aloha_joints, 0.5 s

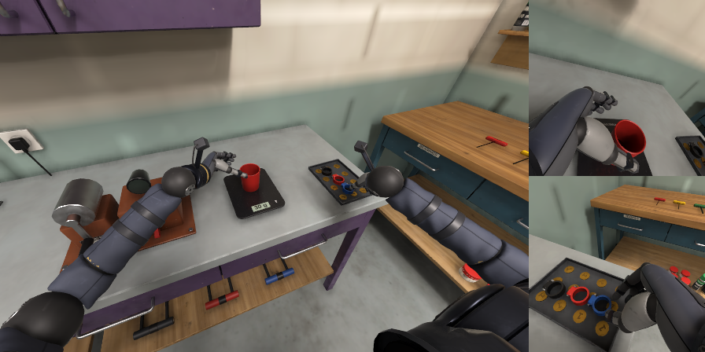R joints -10 61 11 121 20 -85 114, 478 -504 64, 54 6 -84, 12 -99 0, 8, tips 15 30 125, 15 63 126, 6 44 74, -10 40 66, -21 39 60. L joints 55 10 -57 82 -145 42 -92, 646 -141 128, 7 -87 -50, -100 -8 0, 94, tips 15 8 124, 21 -101 126, 4 -101 125, -13 -102 122, -28 -101 104. Torso joints 710. Camera 128 -31 530, 71 -28 -65, -37 -93 0
[0.968, 0.175, -0.991, 1.435, -2.535, 0.730, -1.607, 0.98, 0.015, 0.008, 0.124, 0.021, -0.101, 0.126, 0.004, -0.101, 0.125, -0.013, -0.102, 0.122, -0.028, -0.101, 0.104, -0.174, 1.068, 0.186, 2.120, 0.354, -1.491, 1.987, 0.08, 0.015, 0.030, 0.125, 0.015, 0.063, 0.126, 0.006, 0.044, 0.074, -0.010, 0.040, 0.066, -0.021, 0.039, 0.060, 0.710]

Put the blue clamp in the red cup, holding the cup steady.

[0.916, 0.039, -1.032, 1.250, -2.648, 0.609, -1.591, 0.84, 0.015, -0.002, 0.125, 0.021, -0.096, 0.126, 0.004, -0.096, 0.125, -0.013, -0.097, 0.122, -0.028, -0.097, 0.106, -0.039, 1.012, -0.023, 2.011, 0.252, -1.432, 2.024, 0.08, 0.015, 0.030, 0.125, 0.015, 0.064, 0.126, 0.006, 0.044, 0.075, -0.010, 0.040, 0.066, -0.021, 0.039, 0.060, 0.710]
